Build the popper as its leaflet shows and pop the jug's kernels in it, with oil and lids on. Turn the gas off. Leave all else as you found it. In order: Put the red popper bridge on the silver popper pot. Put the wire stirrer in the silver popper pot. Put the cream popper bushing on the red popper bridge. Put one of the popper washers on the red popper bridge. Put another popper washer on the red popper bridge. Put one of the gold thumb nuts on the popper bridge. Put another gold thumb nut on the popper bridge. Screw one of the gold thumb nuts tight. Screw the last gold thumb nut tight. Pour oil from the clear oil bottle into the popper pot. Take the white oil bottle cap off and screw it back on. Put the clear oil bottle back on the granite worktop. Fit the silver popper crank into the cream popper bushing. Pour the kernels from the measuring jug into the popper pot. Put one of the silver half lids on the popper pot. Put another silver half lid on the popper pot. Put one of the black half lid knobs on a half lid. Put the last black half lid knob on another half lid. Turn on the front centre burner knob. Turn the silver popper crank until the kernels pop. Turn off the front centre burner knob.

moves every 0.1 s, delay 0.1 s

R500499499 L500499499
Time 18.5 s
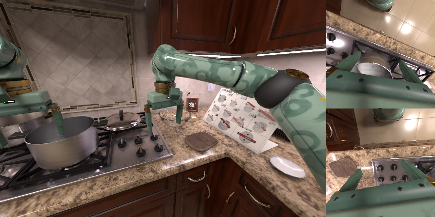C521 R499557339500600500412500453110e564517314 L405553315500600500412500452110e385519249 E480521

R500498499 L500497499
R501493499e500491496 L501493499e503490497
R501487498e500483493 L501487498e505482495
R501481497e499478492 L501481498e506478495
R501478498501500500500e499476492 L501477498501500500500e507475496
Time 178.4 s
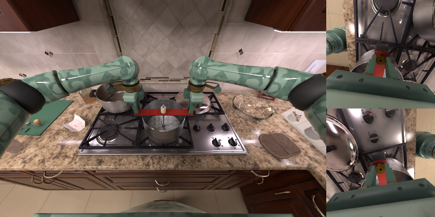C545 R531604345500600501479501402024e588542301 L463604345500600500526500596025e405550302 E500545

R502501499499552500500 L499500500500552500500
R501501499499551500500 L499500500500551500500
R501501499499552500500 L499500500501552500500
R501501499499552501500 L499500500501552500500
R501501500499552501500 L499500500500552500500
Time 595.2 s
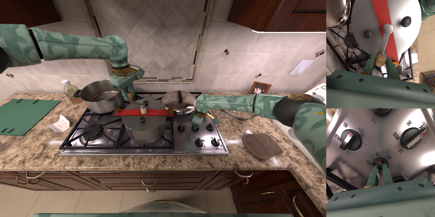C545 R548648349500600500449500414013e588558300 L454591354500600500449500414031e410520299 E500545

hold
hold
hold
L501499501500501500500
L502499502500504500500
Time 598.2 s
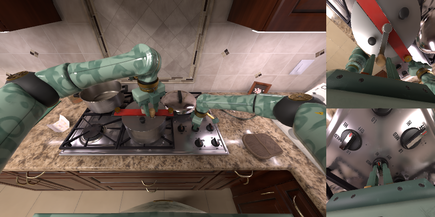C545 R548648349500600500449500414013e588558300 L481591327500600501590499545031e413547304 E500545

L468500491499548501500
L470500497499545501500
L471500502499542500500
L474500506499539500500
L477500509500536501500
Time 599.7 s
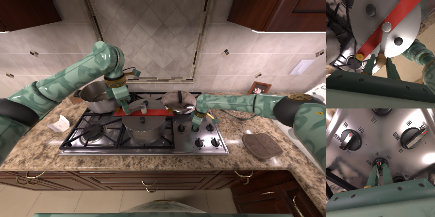C545 R548648349500600500449500414013e588558300 L454591334500600500551500414031e397558296 E500545

L503500495500492500500
L505499493500488500500
L507500491500484500500
L510499490500480500500
L513499489500476500500
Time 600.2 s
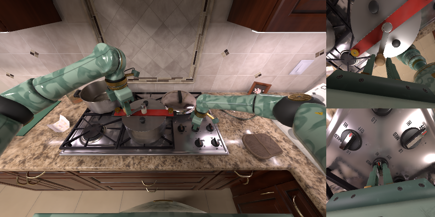C545 R548648349500600500449500414013e588558300 L457592330500600500570500429031e396554297 E500545

L516500488500472500500
L519500488500469500500
L522499489500466500500
L526499492500462500500
L529500496499459500500
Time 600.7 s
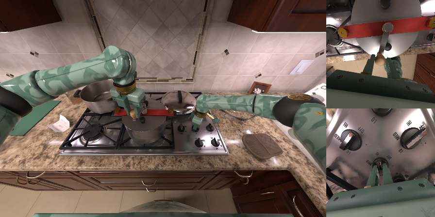C545 R548648349500600500449500414013e588558300 L468591325500600501598500481031e401546300 E500545

L531500501499456500500e524486511
L531499505500453500500e528490511
L531499511500451500500e530489510
L531499517501449500500e532487509
L527500523501448500500e531486507
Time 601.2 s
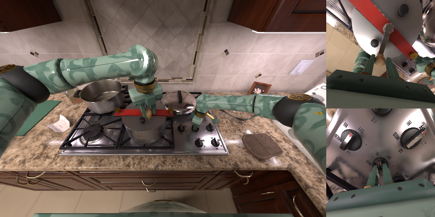C545 R548648349500600500449500414013e588558300 L484592329499600500578501563031e416539306 E500545

L523500529501447500500
L516499534501446499500
L510499536501445499500
L502499537501445499500
L495499538501444500500
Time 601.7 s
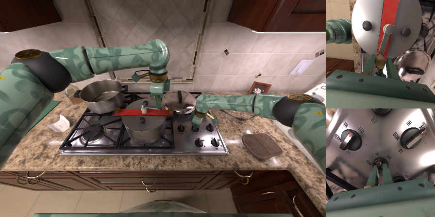C545 R548648349500600500449500414013e588558300 L491592347500600500488500599031e431533307 E500545

L487499535500446500500
L481499531501447500500
L475499526501448500500
L471500521501449500500
L469500515500450500500
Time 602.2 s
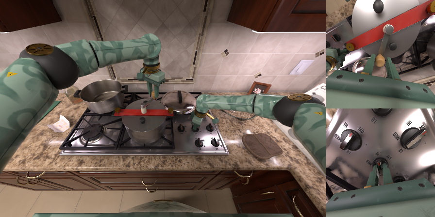C545 R548648349500600500449500414013e588558300 L480592362500600500411500545031e434531307 E500545

L469499509500452500500e484490497
L470499503500455500500e480486495
L471500498500458500500e475489494
L474500493500461500500e473492494
L476499491500463500500e476492495
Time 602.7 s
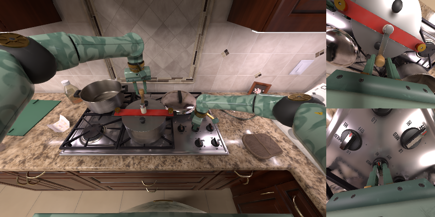C545 R548648349500600500449500414013e588558300 L465592363500600500406500465031e423525305 E500545

L480499489500467500500e478490493
L484499488499470500500e479495493
L487500488499474500500e483497495
L490500489499478500500e486495494
L493500490500482501500
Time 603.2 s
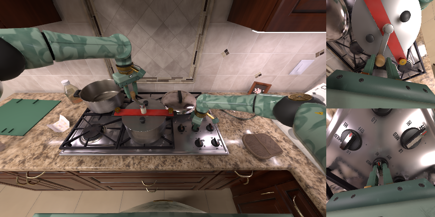C545 R548648349500600500449500414013e588558300 L456591357500600500437500423031e412522301 E500545

L495500491500486501500
L497499494500491500500
L499499496499495500500
hold
L500500499500499500500
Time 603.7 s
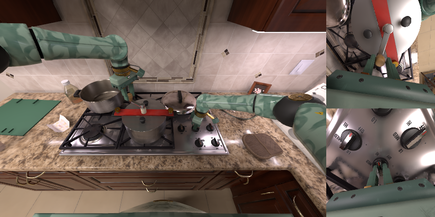C545 R548648349500600500449500414013e588558300 L454591354500600500450500414031e410520300 E500545

L500500500
hold
hold
hold
hold
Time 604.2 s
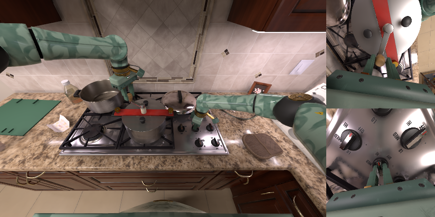C545 R548648349500600500449500414013e588558300 L454591354500600500450500413031e410520299 E500545

hold
hold
hold
hold
hold
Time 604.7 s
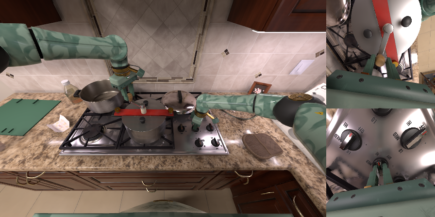C545 R548648349500600500449500414013e588558300 L454591354500600500450500413031e410520299 E500545

hold
hold
hold
hold
hold
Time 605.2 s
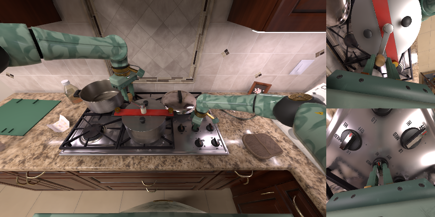C545 R548648349500600500449500414013e588558300 L454591354500600500450500413031e410520299 E500545

hold
hold
hold
hold
hold
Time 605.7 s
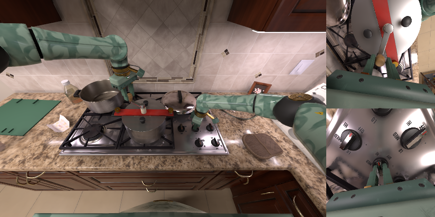C545 R548648349500600500449500414013e588558300 L454591354500600500450500413031e410520299 E500545

hold
hold
hold
L501499501500502500500
L502499502500504500500
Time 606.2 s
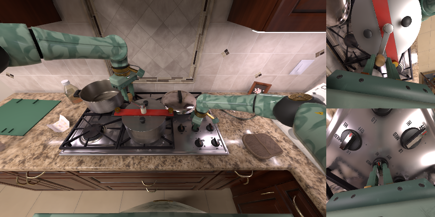C545 R548648349500600500449500414013e588558300 L454591355500600500449500414031e410520300 E500545

L504500504500508500500
L506500506500512500500
L508500508500516500500
L510499510500520500500
L513499512500524500500
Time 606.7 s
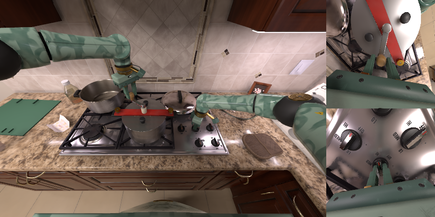C545 R548648349500600500449500414013e588558300 L457591358500600500430500429031e414523302 E500545

L516499512501528500500
L520500511501532500500
L523500509500535500500
L526500507500537500500
L529500504501541500500
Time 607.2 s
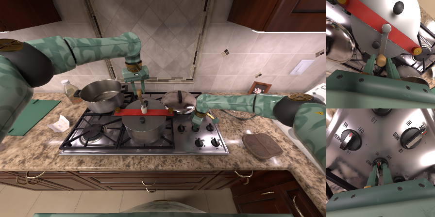C545 R548648349500600500449500414013e588558300 L468591364500600499402500482031e425530306 E500545

L531500499501544500500
L532500494501546500500e520506503
L531500488501548500500e515503502
L530500482500550500500
L527500476500552500500
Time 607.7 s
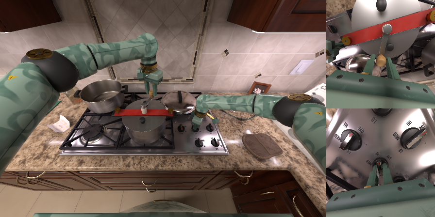C545 R548649349500600500449500414013e588559300 L484592359500600500423500564031e434535307 E500545

L523500471500553500500
L516500467500554500500
L509500464500555500500
L501500462500555500500
L494500462499555500500
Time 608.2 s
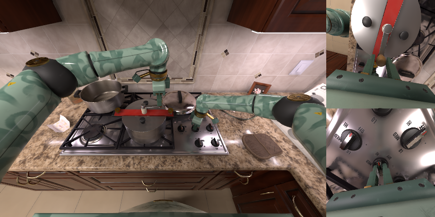C545 R548648349500600500449500414013e588559300 L491592342500600501513499599031e427539307 E500545

L487500465499554501500
L481500469499553501500
L476501474499552501500
L471501479499552500500
L469500485499550500500
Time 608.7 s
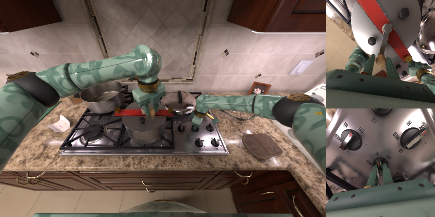C545 R548648349500600500449500414013e588559300 L480592327501600501590499544031e412547304 E500545

L469500491499547501500
L470500497499545501500
L471501502499543501500e481519490
L473501506500540501500
L477500509500536500500
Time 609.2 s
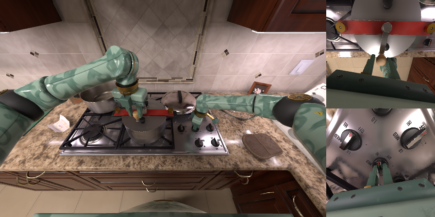C545 R548648349500600500449500414013e588558300 L465591326500600500593500464031e401556299 E500545

L481499511500532500500
L484500512500529501500e494503496
L487500512500526501500e495499497
L490500511500522500500e496498498
L493500509500518500500e498500499
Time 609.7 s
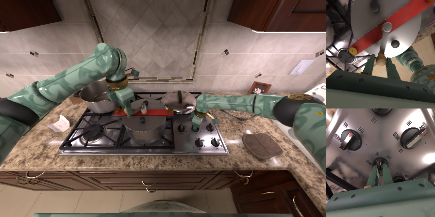C545 R548648349500600500449500414013e588558300 L456591332500600500563499422031e397558296 E500545

L495500508501514500500
L497499505501509500500
L499499503500505500500e504505501
L501500501500501500500
L502500498500497500500
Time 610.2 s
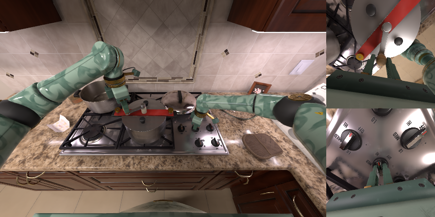C545 R548648349500600500449500414013e588558300 L454591334500600500551500414031e398560296 E500545

L504500495500492501500
L505499493500488501500
L508499491500484500500
L510499490500480500500
L513500488500476500500
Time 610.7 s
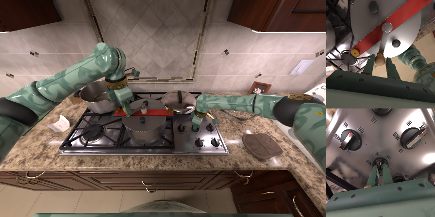C545 R548648349500600500449500414013e588558300 L457591330500600500570500429031e397557297 E500545

L516500488500472500500
L519500488500469500500
L522500490500466500500
L526499492500462500500e515488509
L529499495500459500500
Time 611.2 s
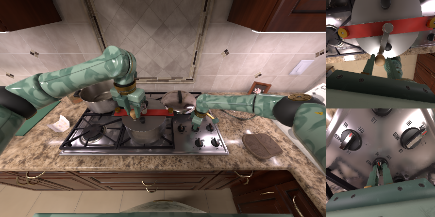C545 R548648349500600500449500414013e588558300 L468591325500600500598501481031e402550300 E500545

L530499500500456500500
L531499506500453499500
L531499512500451499500
L531500517500450500500
L527500523500448500500
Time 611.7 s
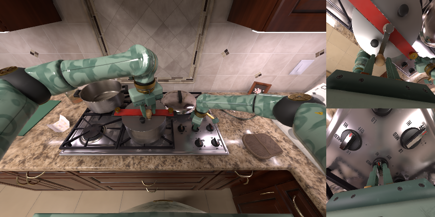C545 R548648349500600500449500414013e588558300 L484591329499600500578501563031e417540306 E500545

L523499529501447500500
L516499533501446500500
L510499536501445499500
L502499537501446499500
L494499538501445500500
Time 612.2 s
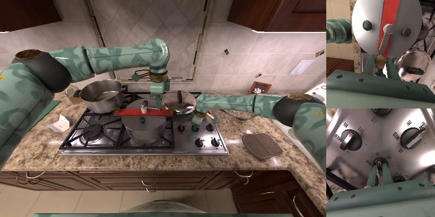C545 R548648349500600500449500414013e588558300 L491591346500600499489501599031e431533307 E500545

L487499535501445500500
L481499532501446500500
L475499527501447500500
L472500521500448500500
L469500514500450500500
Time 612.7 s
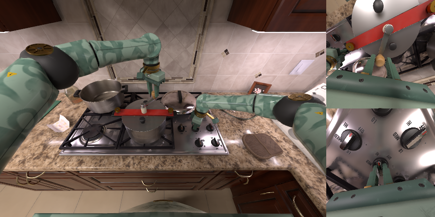C545 R548648349500600500449500414013e588558300 L481591362500600499411500545031e434531307 E500545

L468499508501453500500
L470499502501456500500
L471500498500457500500
L474500494499460500500
L477500491499463500500
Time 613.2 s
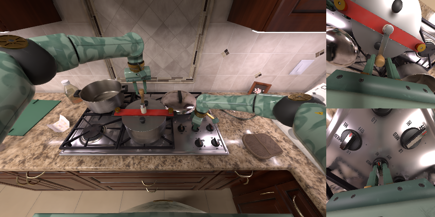C545 R548648349500600500449500414013e588558300 L465591363500600500406500465031e423526305 E500545

L480499489500467500500
L484499488500471500500e480493494
L487499488499474500500e483493493
L490500489499478500500
L492500490500482500500
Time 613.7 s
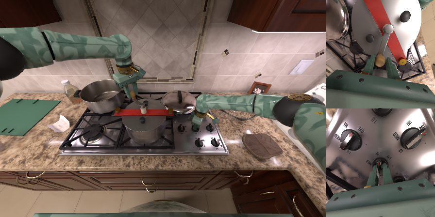C545 R548648349500600500449500414013e588558300 L456591357500600500437500422031e413521301 E500545

L495500492500487500500e491497496
L497499494500491501500e494500498
L499500496499494501500e498500499
Le499499499
hold
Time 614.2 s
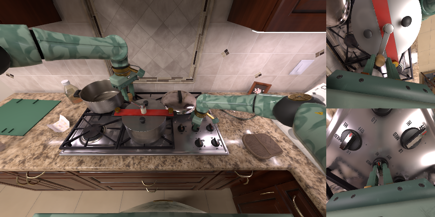C545 R548648349500600500449500414013e588558300 L454591354500600500450500413031e410520300 E500545

hold
hold
hold
hold
hold
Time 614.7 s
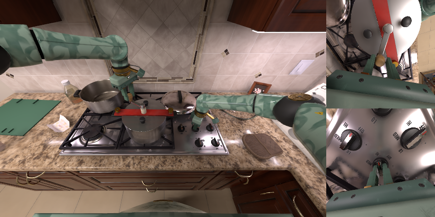C545 R548648349500600500449500414013e588558300 L454591354500600500450500413031e410520300 E500545

hold
hold
hold
hold
L501499501500502500500
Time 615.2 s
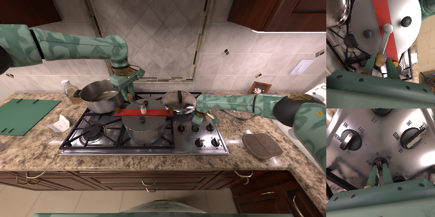C545 R548648349500600500449500414013e588558300 L454591354500600500450500413031e410520300 E500545

L502499502500504500500
L504499504500508500500
L505500506500512500500
L508500508500516500500
L510499510501520500500
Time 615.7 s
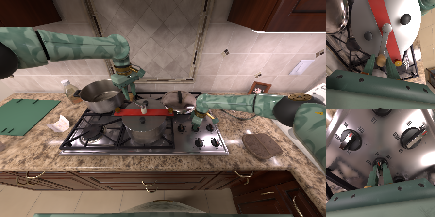C545 R548648349500600500449500414013e588558300 L456591357500600500435500424031e413523301 E500545

L513499511501524500500
L516500512500527500500
L519500511500531500500
L523500510500535500500
L526500507501538500500
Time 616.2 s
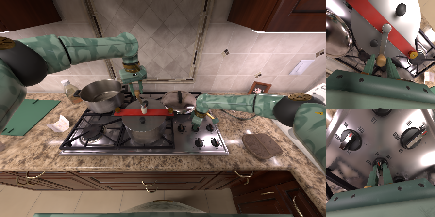C545 R548648349500600500449500414013e588558300 L465591363500600499405500467031e422529305 E500545

L529500504501541500500
L531500499501544500500e523507504
L532500494500546500500
L532499488500548500500
L530499482500550500500
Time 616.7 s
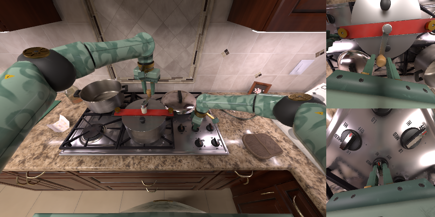C545 R548648349500600500449500414013e588558300 L481591361500600500412500547031e433534307 E500545

L526500476500552500500
L522500471500553500500
L516500467500554500500
L510500464500555500500
L502500462499555500500
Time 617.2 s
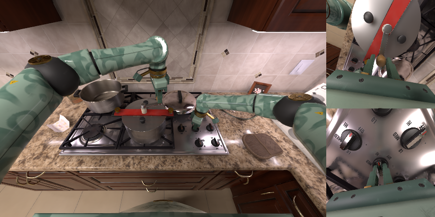C545 R548648349500600500449500414013e588558300 L491591346500600501492499600031e430538308 E500545

L494501462499554500500
L487501465499554500500
L481500469499554500500
L475500474499553501500
L471500479499551501500
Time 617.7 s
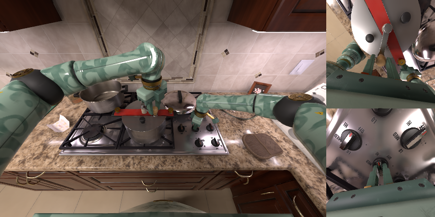C545 R548648349500600500449500414013e588558300 L484591329500600501580499560031e416545305 E500545

L470500485499549501500
L469501491499547500500
L469501497499545500500
L471500502500542501500
L474500506500539501500
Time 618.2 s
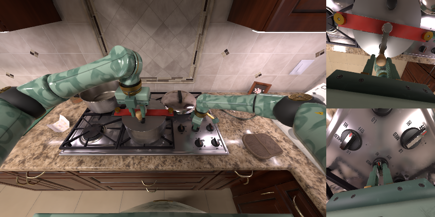C545 R548648349500600500449500414013e588558300 L467591325501600501598499478031e402554300 E500545

L477500509500536501500
L480500511500533501500
L484500512500530501500e494504496
L488500512500526500500e495498497
L490500511500522500500e496498498
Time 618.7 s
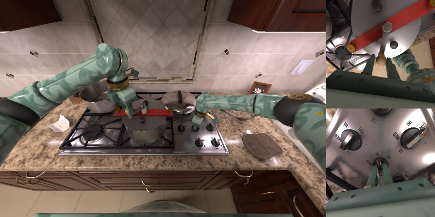C545 R548648349500600500449500414013e588558300 L457591331500600500569500428031e397558297 E500545

L493499509500518500500
L495500507500514500500
L497499505500509500500e498498499
L499500503500505501500e499495500
L500500501500501501500
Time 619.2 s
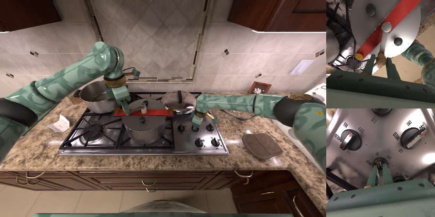C545 R548648349500600500449500414013e588558300 L454592334500600500551500414031e397557296 E500545

L502500498500497500500
L504499495501492500500
L505499493501488500500
L507499491500484500500
L510500490499480500500
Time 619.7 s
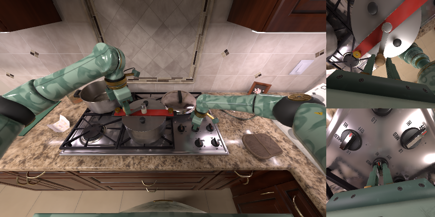C545 R548648349500600500449500414013e588558300 L456592331500600500564500423031e396555296 E500545

L513500489500476500500
L516500488500472500500
L519499488500469500500
L523499489499465500500
L526500492500462500500
